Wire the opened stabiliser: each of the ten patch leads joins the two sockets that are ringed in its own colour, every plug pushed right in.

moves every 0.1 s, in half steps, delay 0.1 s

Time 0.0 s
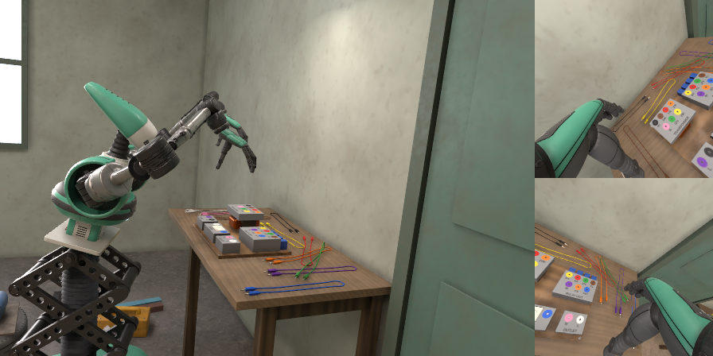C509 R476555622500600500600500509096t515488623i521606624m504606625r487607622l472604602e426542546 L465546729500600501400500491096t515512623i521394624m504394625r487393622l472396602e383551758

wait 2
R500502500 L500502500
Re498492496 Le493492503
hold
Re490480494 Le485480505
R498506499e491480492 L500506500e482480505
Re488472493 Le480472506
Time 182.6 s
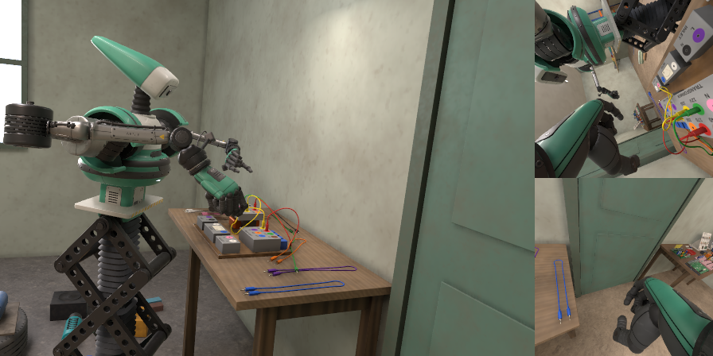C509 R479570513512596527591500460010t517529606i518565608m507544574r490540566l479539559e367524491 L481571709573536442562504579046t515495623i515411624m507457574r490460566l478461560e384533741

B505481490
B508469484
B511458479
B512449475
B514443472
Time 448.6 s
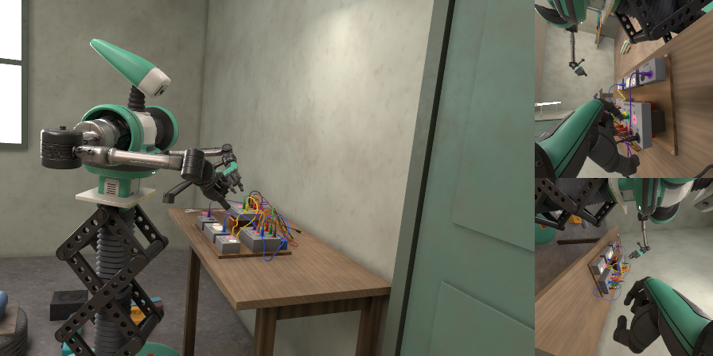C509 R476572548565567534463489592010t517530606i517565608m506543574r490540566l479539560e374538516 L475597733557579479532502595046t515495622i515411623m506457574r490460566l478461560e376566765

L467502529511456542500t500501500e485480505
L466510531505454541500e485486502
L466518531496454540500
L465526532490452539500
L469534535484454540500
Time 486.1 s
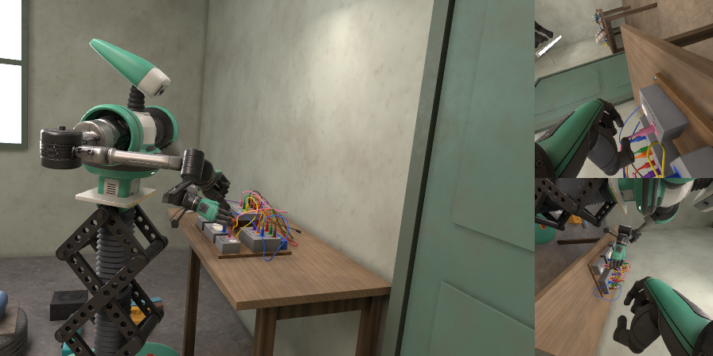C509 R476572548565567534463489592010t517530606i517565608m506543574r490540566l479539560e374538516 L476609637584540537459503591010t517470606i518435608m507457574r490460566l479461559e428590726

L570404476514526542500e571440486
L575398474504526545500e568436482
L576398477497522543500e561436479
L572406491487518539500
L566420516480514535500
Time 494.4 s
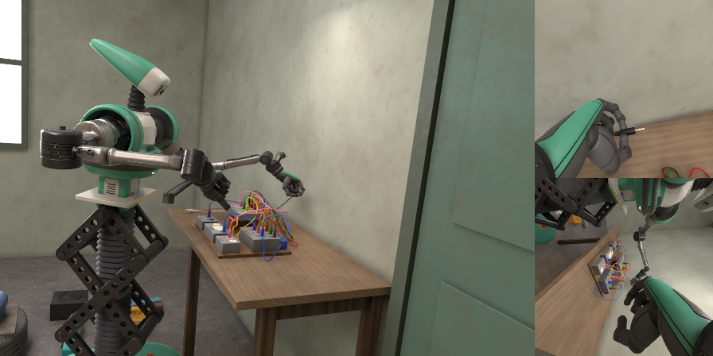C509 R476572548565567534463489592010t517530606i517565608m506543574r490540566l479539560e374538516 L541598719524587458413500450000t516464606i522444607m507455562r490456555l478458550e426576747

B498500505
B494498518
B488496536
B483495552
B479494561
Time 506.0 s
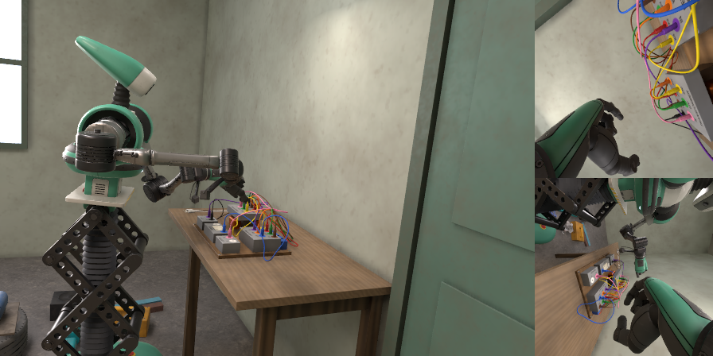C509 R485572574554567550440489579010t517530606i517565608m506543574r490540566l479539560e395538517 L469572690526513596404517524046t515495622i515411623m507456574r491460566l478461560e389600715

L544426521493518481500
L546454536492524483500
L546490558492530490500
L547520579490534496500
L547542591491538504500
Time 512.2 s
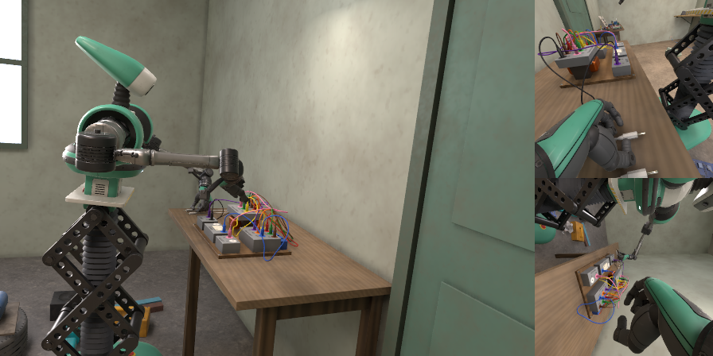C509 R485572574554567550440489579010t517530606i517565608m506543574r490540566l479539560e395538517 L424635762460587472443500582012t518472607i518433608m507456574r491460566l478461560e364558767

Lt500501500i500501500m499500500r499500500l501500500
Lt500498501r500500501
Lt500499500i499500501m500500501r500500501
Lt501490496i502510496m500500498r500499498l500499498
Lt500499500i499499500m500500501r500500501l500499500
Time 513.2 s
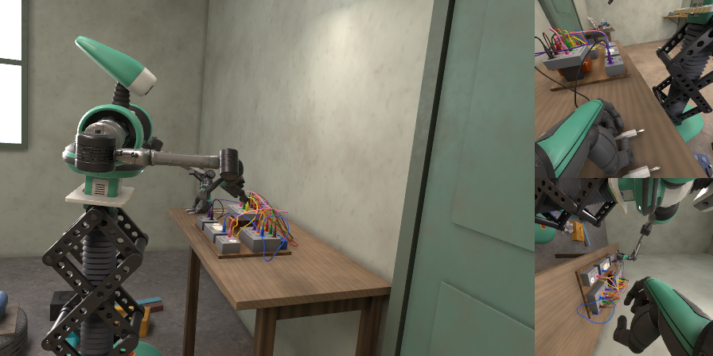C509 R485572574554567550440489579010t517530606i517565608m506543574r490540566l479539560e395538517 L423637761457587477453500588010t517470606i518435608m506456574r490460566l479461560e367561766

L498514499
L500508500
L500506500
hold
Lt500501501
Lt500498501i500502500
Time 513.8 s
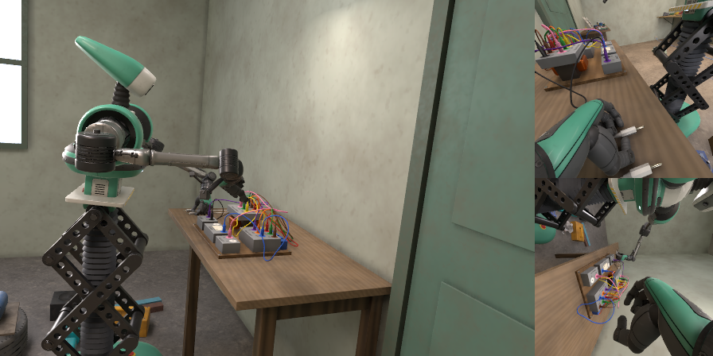C509 R485572574554567550440489579010t517530606i517565608m506543574r490540566l479539560e395538517 L423639761457587478455500589010t518470606i518435607m506456574r490460566l479461560e369563765

Lt499496501i500505501
hold
Lt499496500i500505500
Li500505500
Li501505500
Lt499498500i500505500
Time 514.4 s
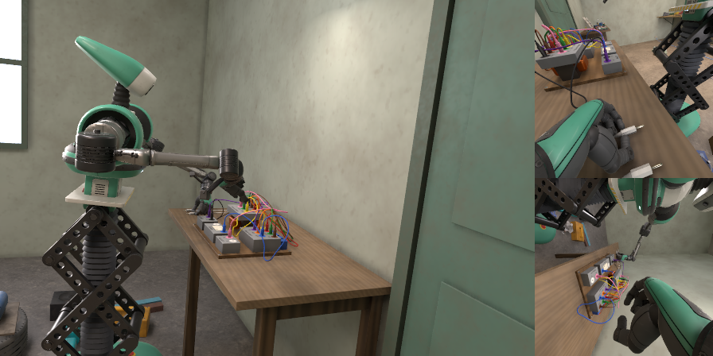C509 R485572574554567550440489579010t517530606i517565608m506543574r490540566l479539560e395538517 L424639761457587478454500589003t518466606i518441608m506457574r490460566l479461560e369563765

Lt500498498i501504498m500500499l500500499
Lt501488493i502512492m500500497r500500497l500500498
Lt502479487i504519486l501500497
Lt502476485i503522484m500500497r500500497
Lm500500497r500500497l501499497
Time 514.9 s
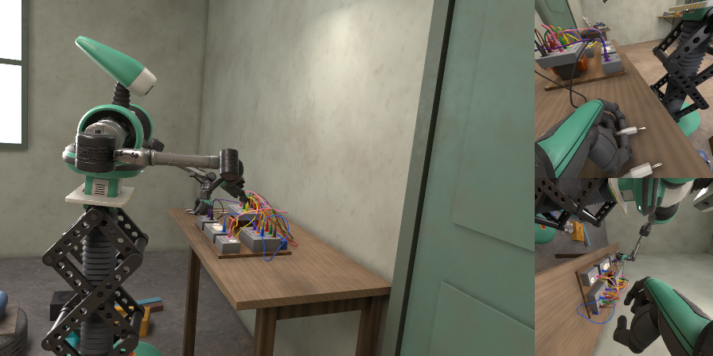C509 R485572574554567550440489579010t517530606i517565608m506543574r490540566l479539560e395538517 L423639761457587478454500589000t519465605i522443607m506456572r490460564l479461558e369563765

Lm500500497r500500497
Lm500500497r500500497l500500498
Lt504477485m500500497r500500497l500500498
hold
Lm500500497r500499497l500499498
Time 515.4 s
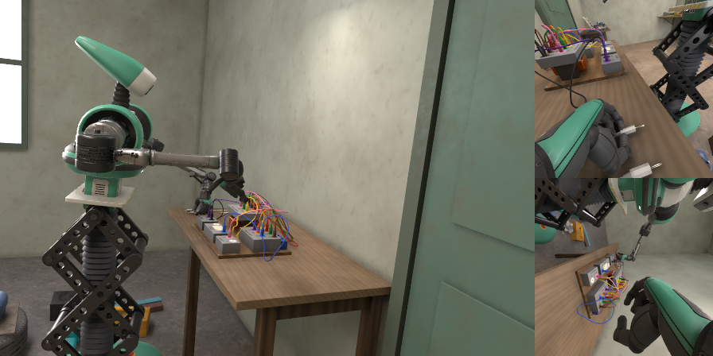C509 R485572574554567550440489579010t517530606i517565608m506543574r490540566l479539560e395538517 L423639761457587478454500589000t517464605i519444607m506456567r490460560l479460554e369563765

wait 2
Lm500499498r499499499l500499499
hold
L500496500502502501500
L502482497r500498499l500500499
L509460489510504504500t503478485e493468512
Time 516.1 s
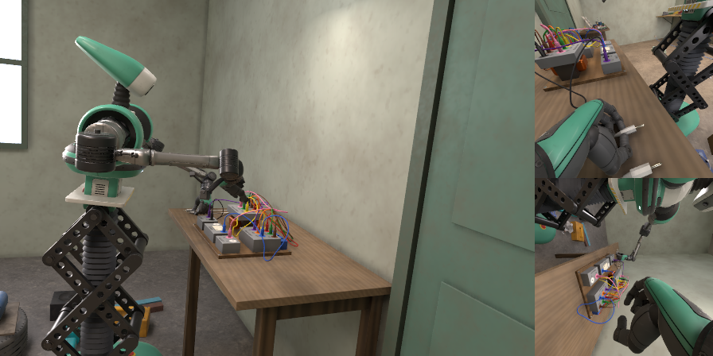C509 R485572574554567550440489579010t517530606i517565608m506543574r490540566l479539560e395538517 L423639761456587479455499589000t518464605i519444607m506455563r490458557l478458552e369563765

L517442477520510506500t503481488i504518487m500499499r500499499l500499499
L527426465533514507500t502486492i503515491m500499498r500499498l500499499
L537420453542516508500t501489494i502511493
L545412443544516504500r500499500
L548410438542514498500t501488493i502512492m500500501r500500501
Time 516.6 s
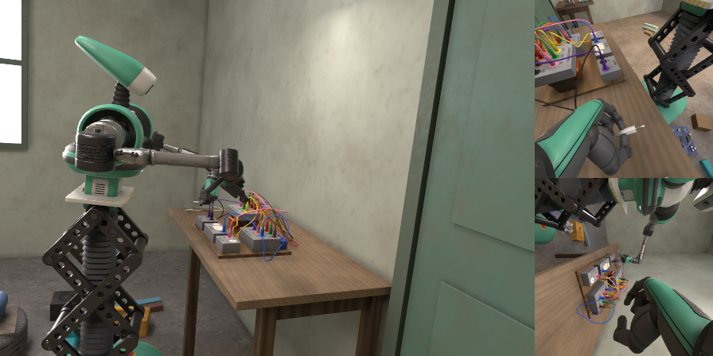C509 R485572574554567550440489579010t517530606i517565608m506543574r490540566l479539560e395538517 L430622754451587506466474590000t517464606i520444608m506454561r490456555l478457550e368555768

L547406440535510489500t502485491i501515490
L546404442529506480500t503483490i501516490
L546404442523506472500t503488493i501512493
L546408442515508465500t503489494i501511494
L547420437510512459500
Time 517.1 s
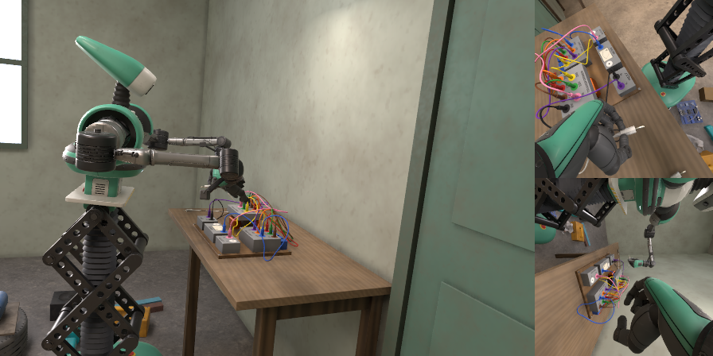C509 R485572574554567550440489579010t517530606i517565608m506543574r490540566l479539560e395538517 L443597740466588535466455582000t517464606i519444608m506454562r490456556l478457550e374552767

L551432431507516452500l501501501
L556452422508520446500i502511493
L561468418510524443500
L565482413516526441500t502486492i502513491
L568488408521526440500t503483490i500515490
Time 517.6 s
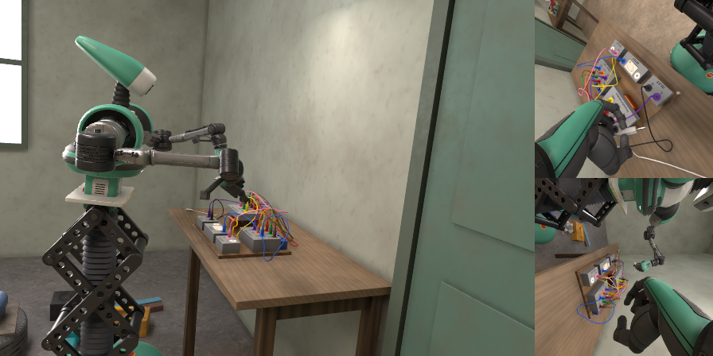C509 R485572574554567550440489579010t517530606i517565608m506543574r490540566l479539560e395538517 L460584721515588545461463585000t517465606i522444608m506454562r490457556l478458551e379552766

L569494406526520441500t503481488i501517488e551532471
L569496406529514440500t504479486i505519486
L559500410529504443500t504477485i505521484
L546508416525494445500t504477484i505522483
L517524425519480448500
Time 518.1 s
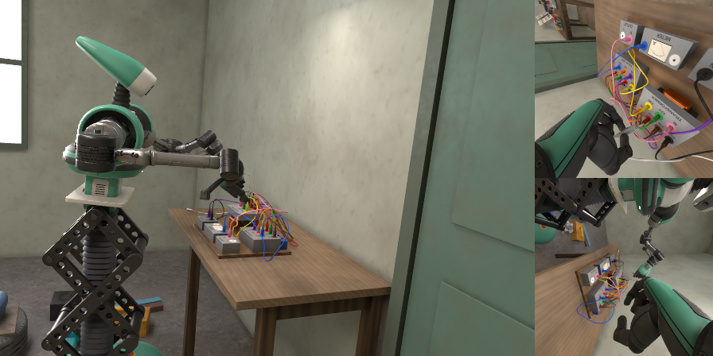C509 R485572574554567550440489579010t517530606i517565608m506543574r490540566l479539560e395538517 L479581698558556559453464580000t518464605i519444608m506454562r490457556l478458551e393562757

L485538438511470453500
L451552450498464458500
L427564461485460460500
L421570471478462467500
L430572479478468474500
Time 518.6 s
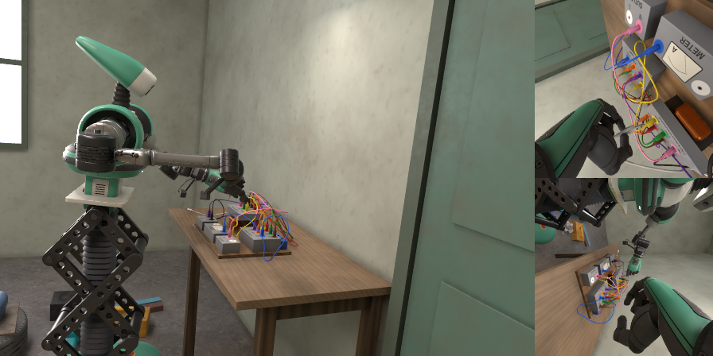C509 R485572574554567550440489579010t517530606i517565608m506543574r490540566l479539560e395538517 L470592685555534576422489561000t518464605i519444608m506454562r490457556l478458551e398579742

L450568485484478485500
L470560491489488491500
L486544496e488510493
L496530500t502480487i504520485e497502498
L500516500t502483490i504517488
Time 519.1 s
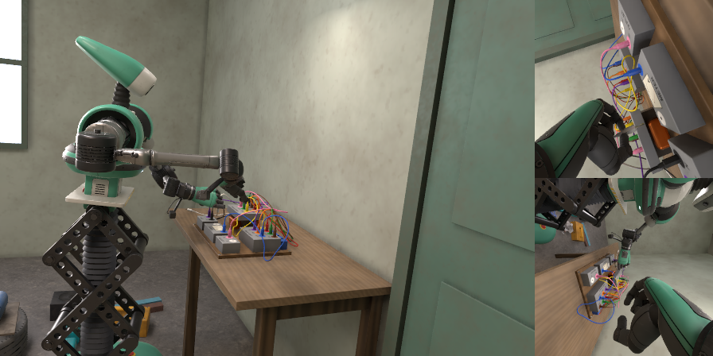C509 R485572574554567550440489579010t517530606i517565608m506543574r490540566l479539560e395538517 L460606682548537580414504550000t518464605i519444608m506454562r490457556l478458551e391589736

Lt501488493i502513491m500500499r500500499l500499499
Lt501490495i502511493
hold
Lm500500501l500500501
hold
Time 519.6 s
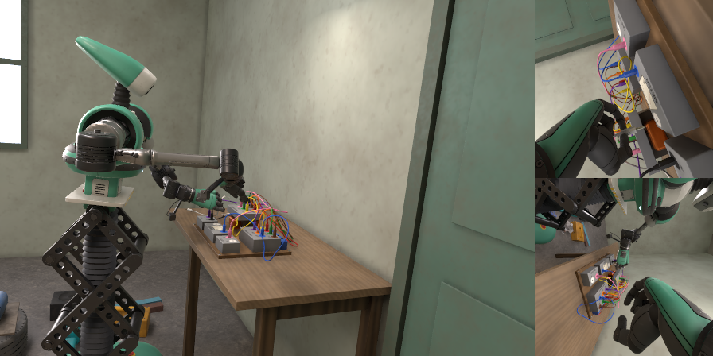C509 R485572574554567550440489579010t517530606i517565608m506543574r490540566l479539560e395538517 L460608682548537580414504551000t517464606i521444608m506454561r490457555l478458550e391589736

hold
hold
L504514500497498498500
L506528502495498497500
L504530500
L502522501
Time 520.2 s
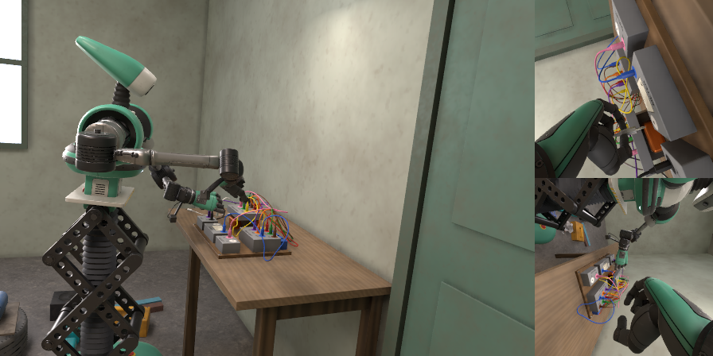C509 R485572574554567550440489579010t517530606i517565608m506543574r490540566l479539560e395538517 L461611682548538579413505550000t517464606i521444608m506454562r490457555l478458551e390590736

L500512500
hold
L500500500
hold
Lt503489494r500500501
hold
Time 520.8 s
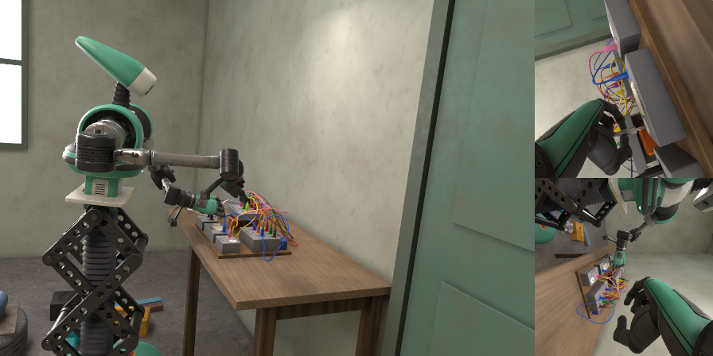C509 R485572574554567550440489579010t517530606i517565608m506543574r490540566l479539560e395538517 L461614682548538579413506550000t517464606i521444608m506454562r490457555l478458551e389590736

hold
hold
hold
L500502500
L502506501
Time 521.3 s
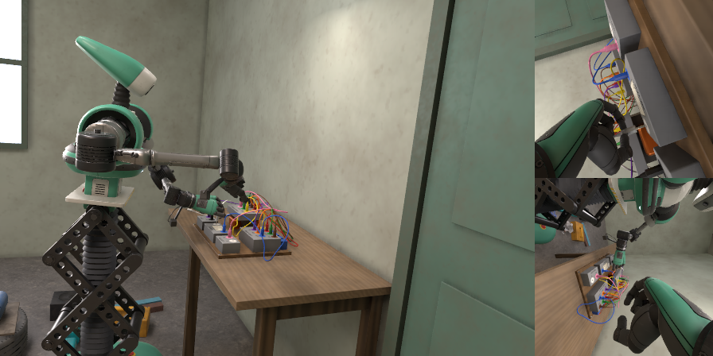C509 R485572574554567550440489579010t517530606i517565608m506543574r490540566l479539560e395538517 L461614682548538579413506550000t518464606i521444608m506454562r490457556l478458551e389590736

L500508500
L498506499
L498504499
hold
Lt503488493i500512492
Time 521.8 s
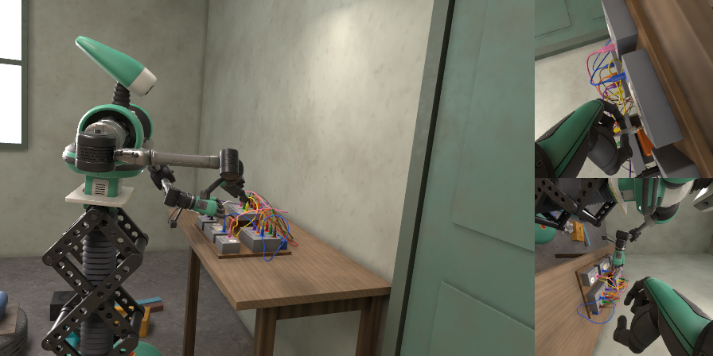C509 R485572574554567550440489579010t517530606i517565608m506543574r490540566l479539560e395538517 L461615682548538579413506550000t517465606i521444608m506454562r490457556l478458551e389590736

Lt503485491i500514490
Lt504483490i502516489
Lt504480488i502518487
L500500500t505477485i504521484
L500500500t505476484i505522483
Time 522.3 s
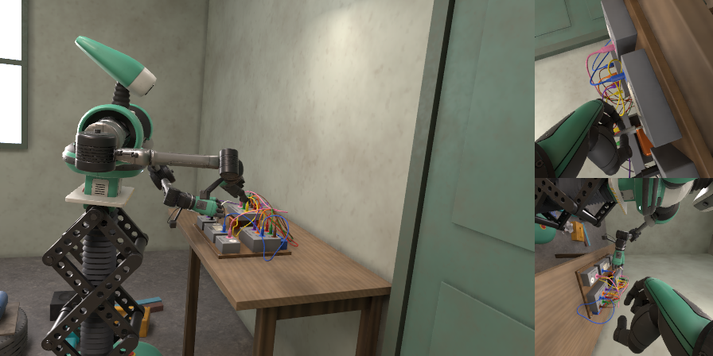C509 R485572574554567550440489579010t517530606i517565608m506543574r490540566l479539560e395538517 L461615682548538579413506550000t517464605i519444608m506454562r490457556l478458551e389590736

L498500499
L497500498
L495502497
hold
hold
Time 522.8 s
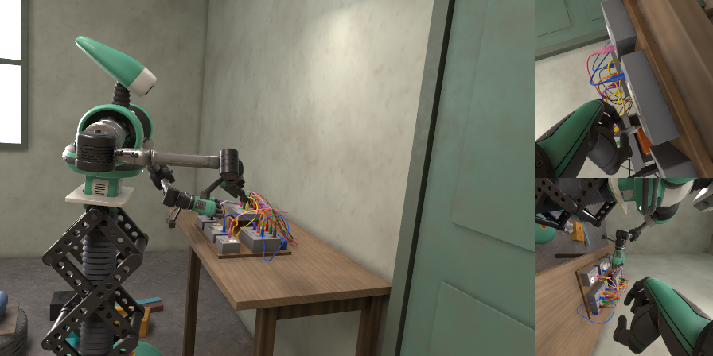C509 R485572574554567550440489579010t517530606i517565608m506543574r490540566l479539560e395538517 L460615682548538579413506550000t517464606i519444608m506454562r490457556l478458551e389591736

hold
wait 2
L500506500
L497514501
L497520501
L497522501500500500500t505478485i505523482
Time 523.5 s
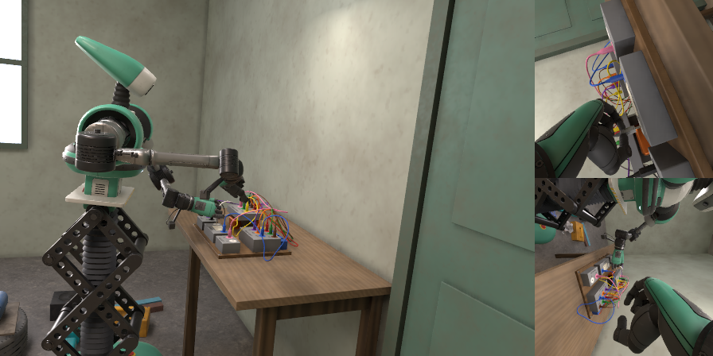C509 R485572574554567550440489579010t517530606i517565608m506543574r490540566l479539560e395538517 L460617682548538579414506550000t517463605i519443609m506454562r490457556l478458551e388591735

L499522502
L498526503
L498530503
L498534503
L500534504
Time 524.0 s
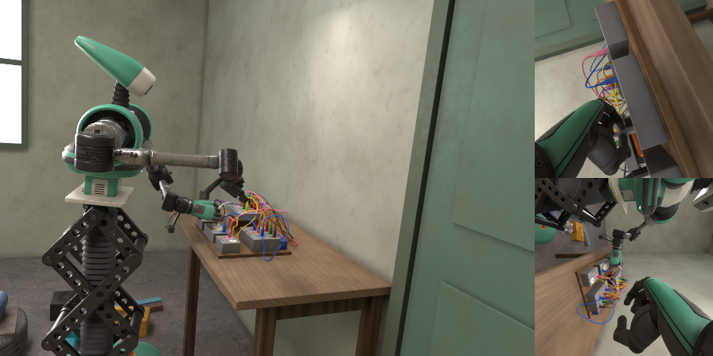C509 R485572574554567550440489579010t517530606i517565608m506543574r490540566l479539560e395538517 L459619681549537579414508550000t515463605i518443609m506454562r490457556l478458551e387592735

L498536506e500500500
L498532506
L501526506
L501516506
L501506506
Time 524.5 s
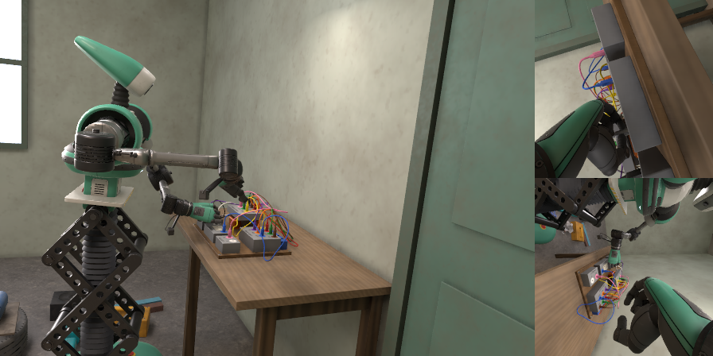C509 R484572574554567550440489579010t517530606i517565608m506543574r490540566l479539560e395538517 L459622681549537579414508550000t514463604i518443609m506454562r490457556l478458551e388592735

L502504504
hold
hold
L500500500500500500500
Lt505478486
hold
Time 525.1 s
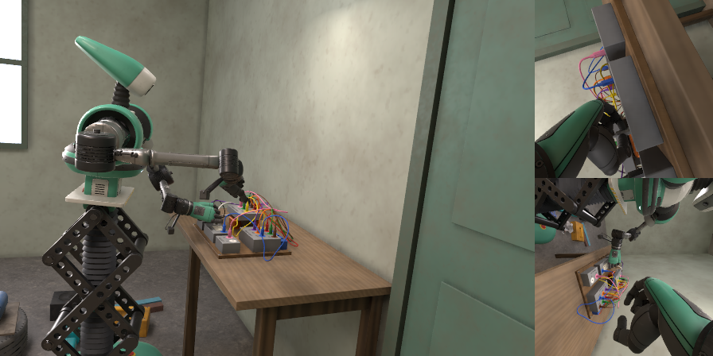C509 R485572574554567550440489579010t517530606i517565608m506543574r490540566l479539560e395538517 L459621681548538579414507550000t516463605i519443609m506454562r490457556l478458551e388592735

hold
L500500500
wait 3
Lt505479486i505522482
Lt502489494i502512492
Lt500501500i500501500
Li499499500
Lt499502500i498498500
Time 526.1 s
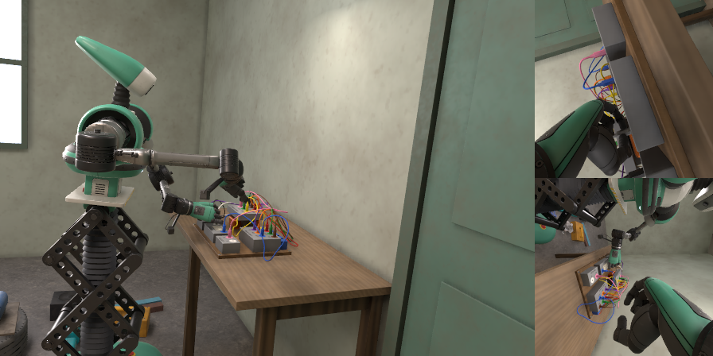C509 R485572574554567550440489579010t517530606i517565608m506543574r490540566l479539560e395538517 L459621681549538579414507550001t516464605i520443610m506454562r490457556l478458551e388592735

Lt500502500i499498499
Lt500504500i500497499
Lt501506501i499493499m500501505r500500503l500500502
Lt501504501i499494499m500502507r500502506l501502504
Li499497499m500502507r500504505l501503506
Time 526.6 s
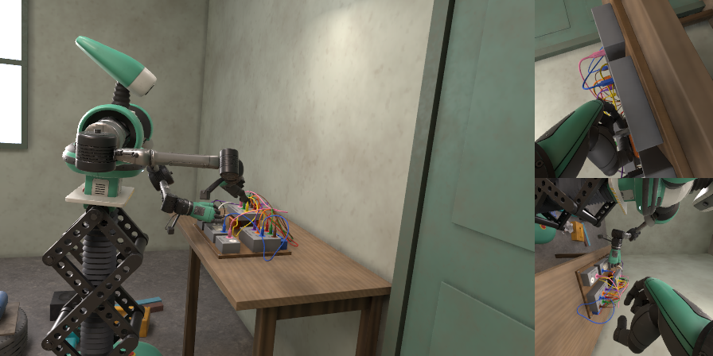C509 R485572574554567550440489579010t517530606i517565608m506543574r490540566l479539560e395538517 L459621681548538579414507550009t516470605i518436609m506455565r490457558l478458552e388592735

Lt501500501m500500506r500502505l501502503
L498494496t501500501m500500505r500500503l500500502
L494488491502500501500r500499503l500500502
L494470484504502500500r500500502
L495450478508504498500
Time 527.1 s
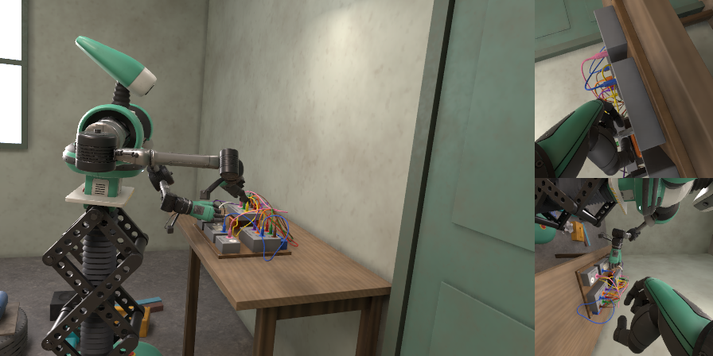C509 R485572574554567550440489579010t517530606i517565608m506543574r490540566l479539560e395538517 L459620680548537579414506550010t517471607i517435608m506457574r490459564l478460558e388592734

L510432480517508496500r500501501l501500501
L531426489526512493500
L549418500535518496500e546466510
L561408505544522502500e552452519
L567400507547524508500e553444521
